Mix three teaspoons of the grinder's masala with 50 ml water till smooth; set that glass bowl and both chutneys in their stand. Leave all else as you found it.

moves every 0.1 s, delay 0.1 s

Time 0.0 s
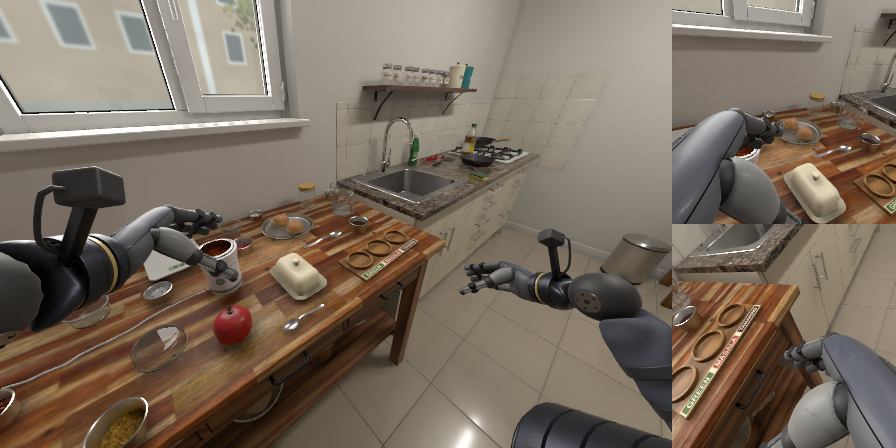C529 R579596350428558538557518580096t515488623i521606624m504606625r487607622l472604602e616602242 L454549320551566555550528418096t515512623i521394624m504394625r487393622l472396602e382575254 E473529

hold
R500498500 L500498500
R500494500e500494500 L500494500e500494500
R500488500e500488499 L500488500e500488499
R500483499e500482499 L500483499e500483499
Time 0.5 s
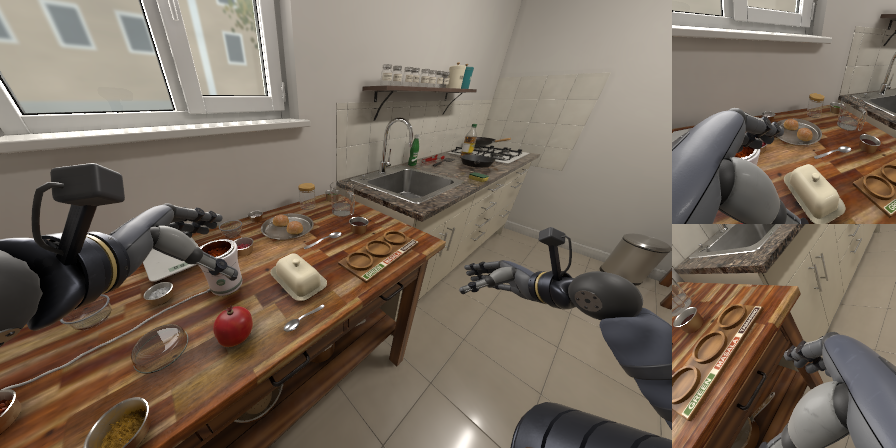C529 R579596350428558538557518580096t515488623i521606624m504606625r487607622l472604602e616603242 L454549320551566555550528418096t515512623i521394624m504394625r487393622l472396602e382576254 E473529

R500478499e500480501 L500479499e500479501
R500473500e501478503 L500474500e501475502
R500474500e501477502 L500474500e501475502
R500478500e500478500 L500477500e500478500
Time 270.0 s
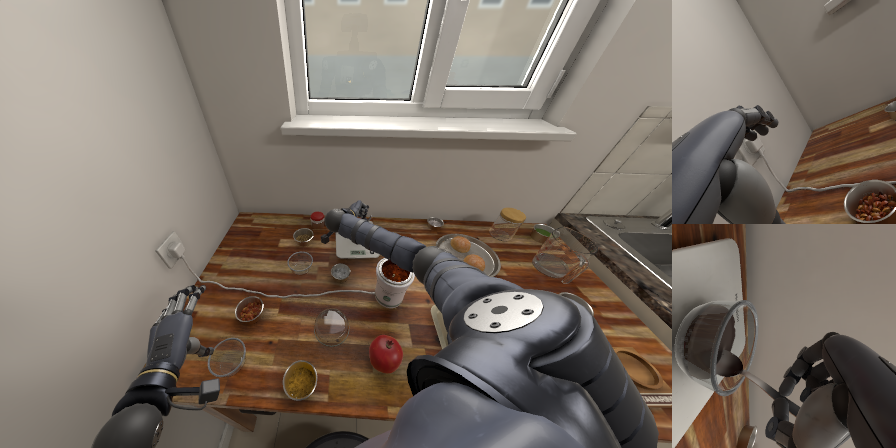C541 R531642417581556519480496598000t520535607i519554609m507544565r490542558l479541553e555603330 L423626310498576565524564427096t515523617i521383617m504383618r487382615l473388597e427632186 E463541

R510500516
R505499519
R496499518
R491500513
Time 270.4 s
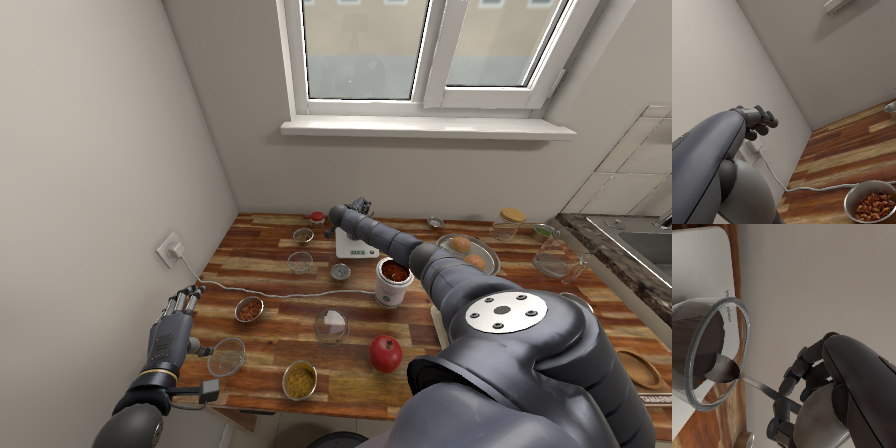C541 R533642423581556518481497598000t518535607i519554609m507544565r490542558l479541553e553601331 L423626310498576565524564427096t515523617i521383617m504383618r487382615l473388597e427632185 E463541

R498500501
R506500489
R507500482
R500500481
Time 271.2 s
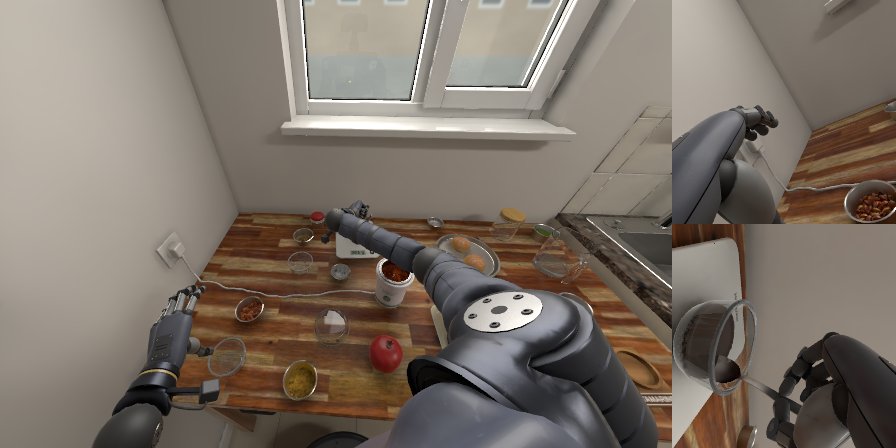C541 R531642417581556519480496598000t518535607i519554609m507544565r490542558l479541553e555603330 L423626310498576565524564427096t515523617i521383617m504383618r487382615l473388597e427632186 E463541

R510501517m500500501r500500501
R505500520
R494499519
R486499515m500500499r500500499
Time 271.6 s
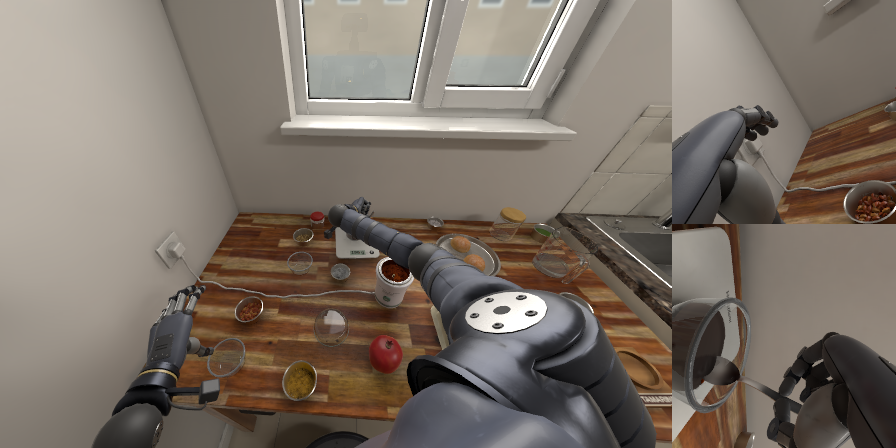C541 R533642422581556518481497598000t518535607i519554609m507544566r490542558l479541553e552602331 L423626310498576565524564427096t515523617i521383617m504383618r487382615l473388597e427632185 E463541

R489499509
hold
hold
R501500500
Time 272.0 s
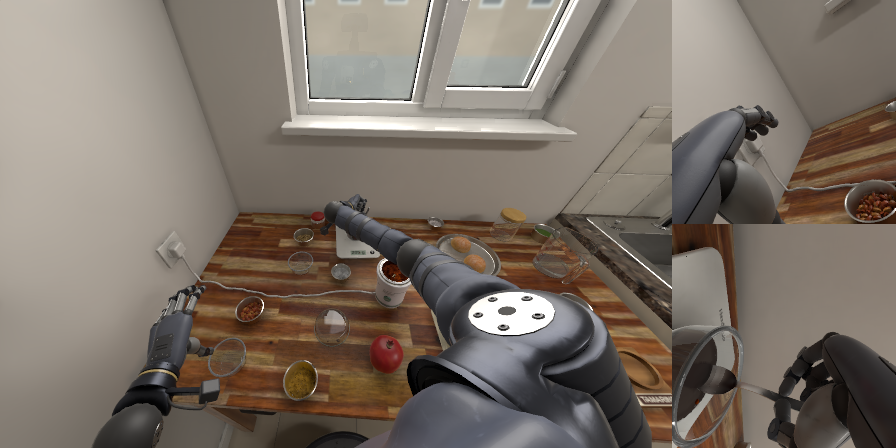C541 R530642427581556518480497598000t518535607i519554609m507544565r490542558l479541553e546600333 L423626310498576565524564427096t515523617i521383617m504383618r487382615l473388597e427632186 E463541

R499500500
R488499498501500499500
R475498496501500497500
R471497488501500496500t502505498i501495497
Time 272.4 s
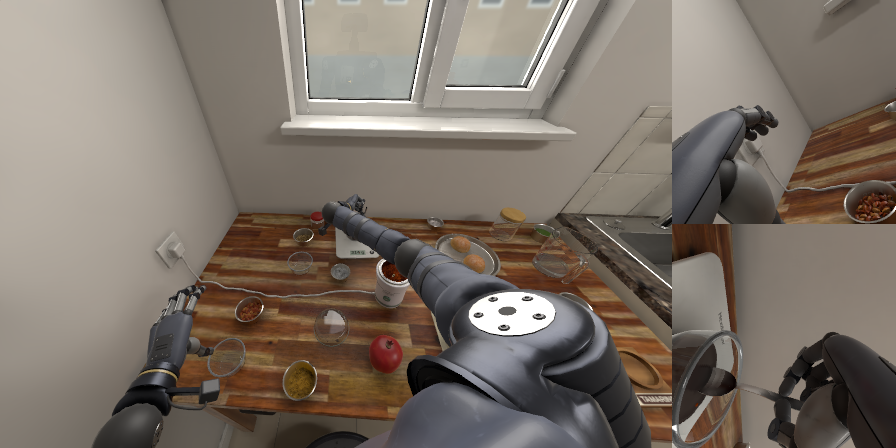C541 R527641426581555519480496598000t518535607i519554609m507544565r490542558l479541553e544600333 L423626310498576565524564427096t515523617i521383617m504383618r487382615l473388597e427632186 E463541

R476495481501500495500e491502498
R490498477
R507500478500500500500
R523503485499500503500
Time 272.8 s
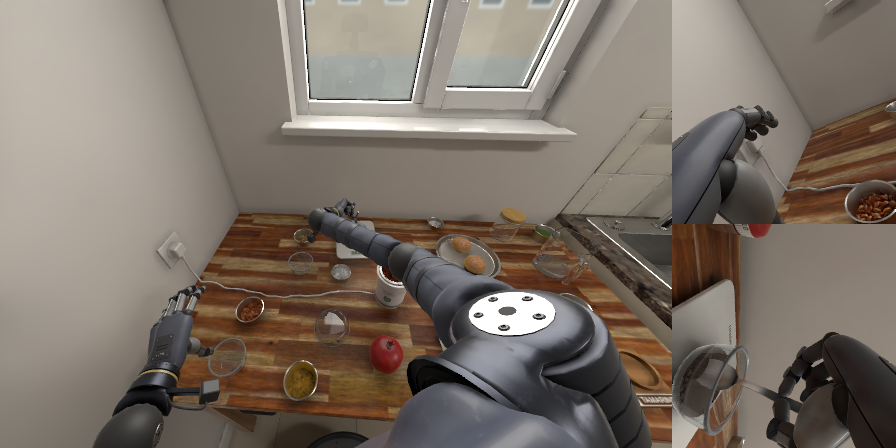C541 R520641418584551520480496598000t519535607i520553608m507544565r490542558l479541553e541602332 L423626310498576565524564427096t515523617i521383617m504383618r487382615l473388597e428632185 E463541

R532504495498500506500m500500501r500500501
R531504505
R523502512
R513500516500501500500i500496498
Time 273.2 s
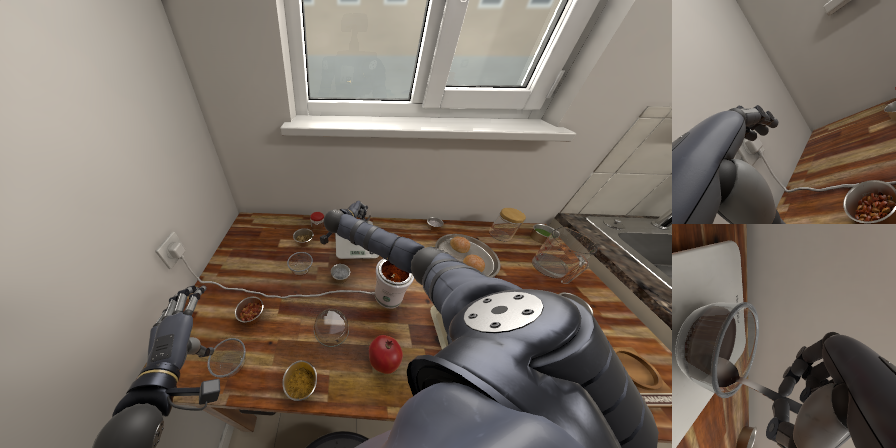C541 R530642417581556519480496598000t519535607i520553608m507544565r490542559l479541553e554603330 L423626310498576565524564427096t515523617i521383617m504383618r487382615l473388597e427632185 E463541

R505499518r500500499
R496499517
R491500514
R497500504m500500499l500501499
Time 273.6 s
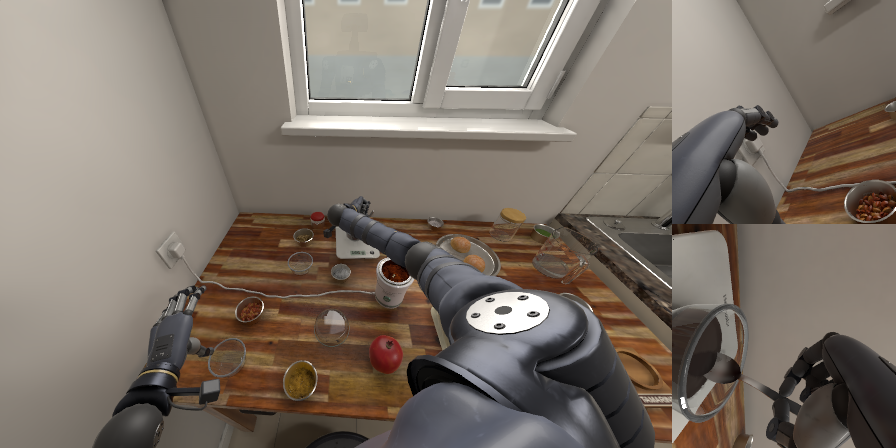C541 R532642425581556518481497598000t519535607i519553608m507544566r490542558l479541553e551601332 L423626310498576565524564427096t515523617i521383617m504383618r487382615l473388597e427632185 E463541

R506500492
R508500483
R501499480m500500499r499501499
R493499482
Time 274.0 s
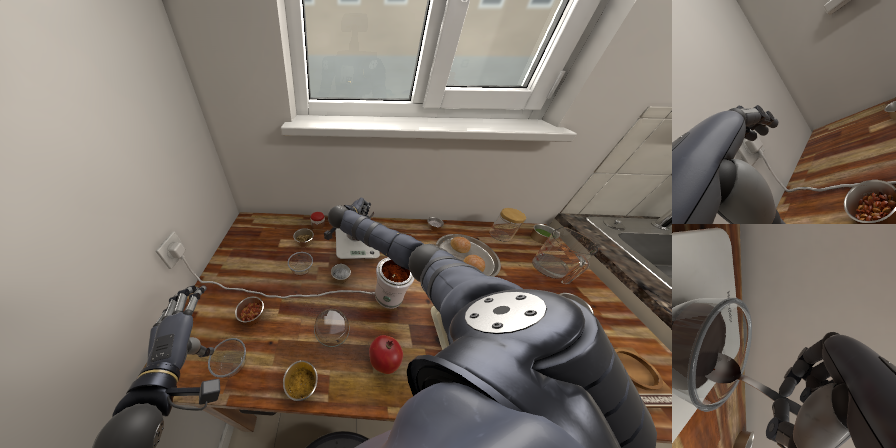C541 R533642421581556518480496598000t519535607i519553608m507544565r490542558l479541552e553602331 L423626310498576565524564427096t515523617i521383617m504383618r487382615l473388597e427632185 E463541

R487500486500500500500
R494501496
R507501507
R512501516t500506497r500500499
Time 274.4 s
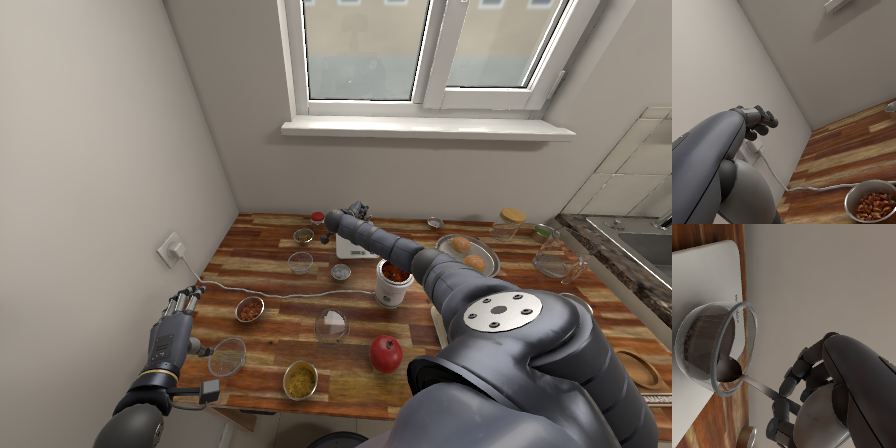C541 R531642417581556519480496598000t519535607i519553608m507544564r490543557l479542552e555604329 L423626310498576565524564427096t515523617i521383617m504383618r487382615l473388597e428632186 E463541

R508500519
R497496512
R489490502
R488487497500500501500
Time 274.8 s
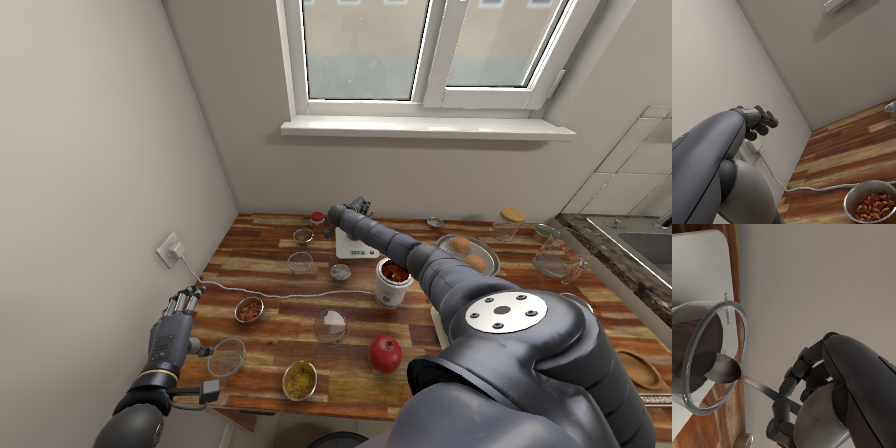C541 R532641423581556518480496598000t519535607i519553608m507544564r490543557l479541552e552602331 L423626310498576565524564427096t515523617i521383617m504383618r487382615l473388597e427632185 E463541

R491486496500500502500e501495504
R495485497499500503500
R498484499499500504500
R501485501499500506500
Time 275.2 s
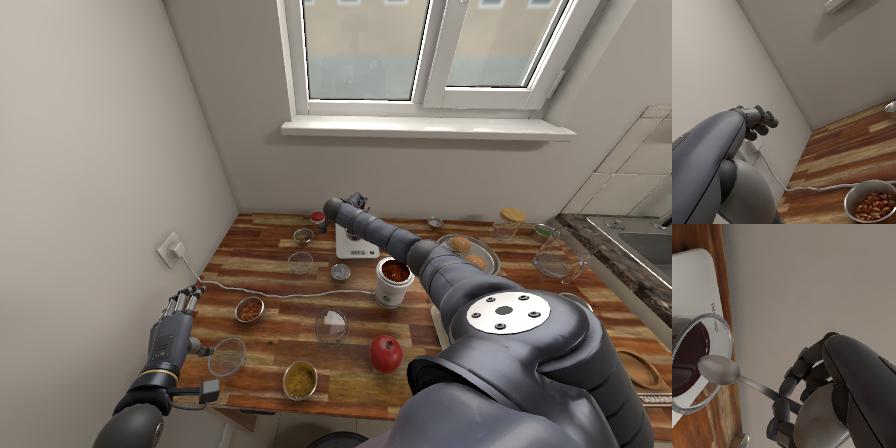C541 R529635421579559518480496598000t519535607i519553608m507544564r490543557l479541552e552600332 L423626310498576565524564427096t515523617i521383617m504383618r487382615l473388597e427632185 E463541

R502488501498500508500
R505490501497500510500
R508490502496500514500
R510491502496500517500
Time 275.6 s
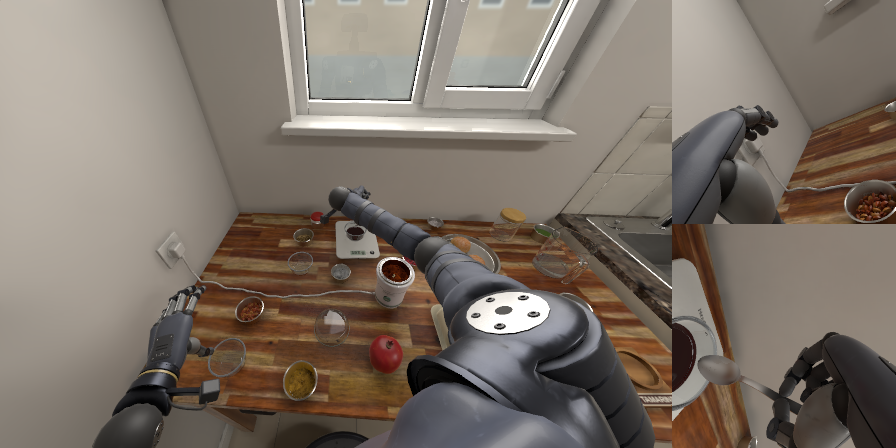C541 R530631422570570516481497598000t519535607i519553608m507544564r490543557l479541552e556598333 L423626310498576565524564427096t515523617i521383617m504383618r487382615l473388597e427632185 E463541

R512493502496500518500
R512494502496500518500
R511495503495500518500
R511495503495500518500
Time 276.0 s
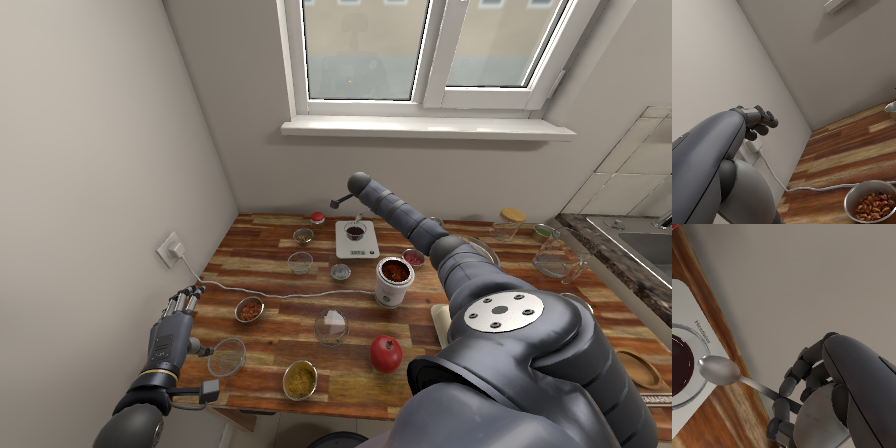C541 R533629423552585511481498598000t519535607i519553608m507544564r490543557l479541552e564596332 L423626310498576565524564427096t515523617i521383617m504383618r487382615l473388597e427632185 E463541

R512495503496500518500
R512495502496500518500
R512495502496500518500
R509496502496500515500
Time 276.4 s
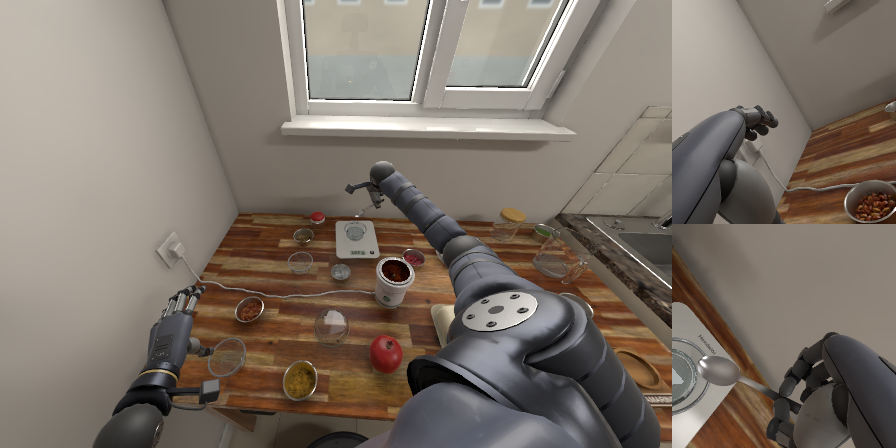C541 R537627424527596505482500598000t519535607i519553608m507544564r490543557l479541552e571594330 L423626310498576565524564427096t515523617i521383617m504383618r487382615l473388597e427632185 E463541

R507497502497500511500
R503498501499500506500
hold
hold
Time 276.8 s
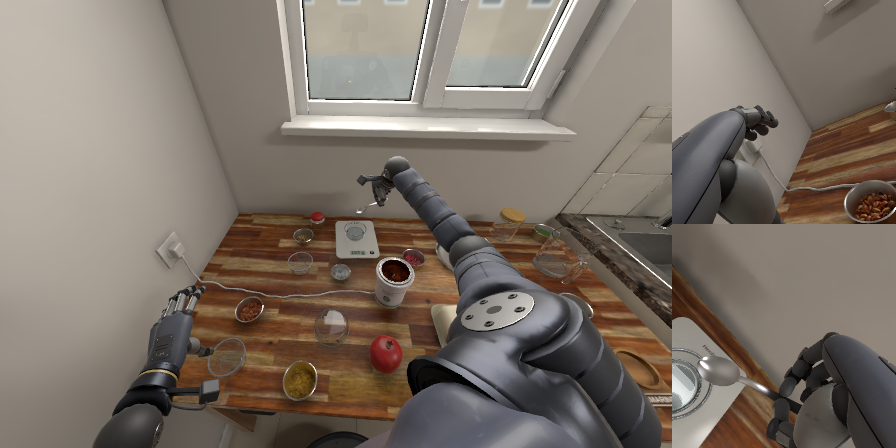C541 R540626424510599502481500598000t518535607i519553608m507544564r490543557l479541552e574594329 L423626310498576565524564427096t515523617i521383617m504383618r487382615l473388597e427632185 E463541

hold
hold
hold
hold
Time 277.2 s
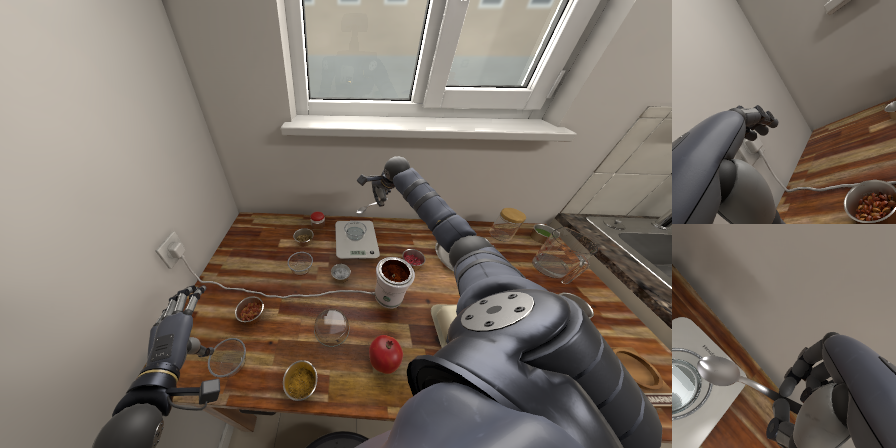C541 R540626424510599502481500598000t518535607i519553608m507544564r490543557l479541552e574594329 L423626310498576565524564427096t515523617i521383617m504383618r487382615l473388597e427632185 E463541

hold
Rt500506496i501497499
hold
hold
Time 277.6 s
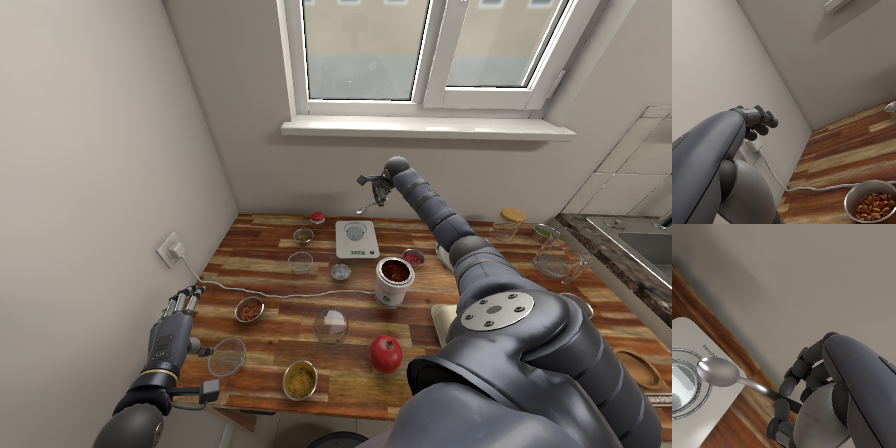C541 R540626424511599502481500598000t518535607i519553608m507544564r490543557l479541552e574594329 L423626310498576565524564427096t515523617i521383617m504383618r487382615l473388597e427632185 E463541

hold
hold
Ri500495497
hold
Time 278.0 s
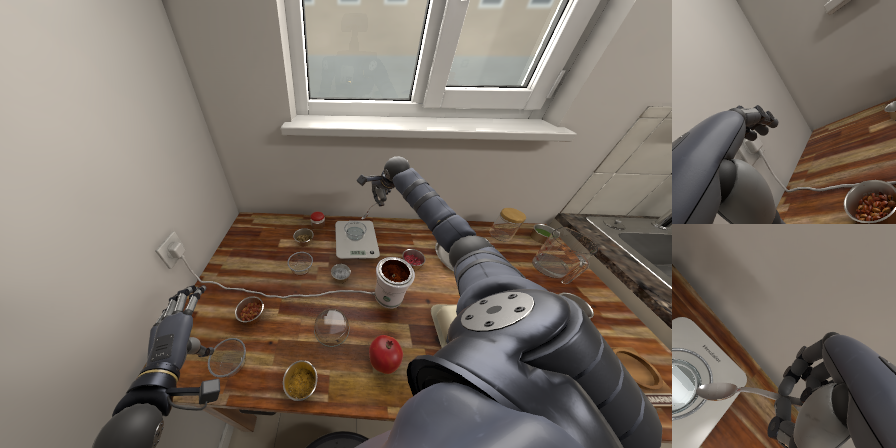C541 R540626424511599502481500598000t518537605i519554610m507544564r490543557l479541552e574594329 L423626310498576565524564427096t515523617i521383617m504383618r487382615l473388597e427632185 E463541

Rt500502499i501494496
hold
Rt500500501
hold
